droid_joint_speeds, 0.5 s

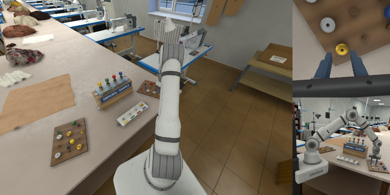R joints 33 45 90 0 45 -51, 560 -328 62, 0 0 -100, 30 -95 0, 36. Torso joints 488. Base. Camera -5 113 730, 61 -32 -73, -46 -89 0

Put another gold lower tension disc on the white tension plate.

[0.00, 0.04, -0.02, 0.00, -0.02, -0.01, 0.67, 0.000, 0.000, 0.000, 0.000]
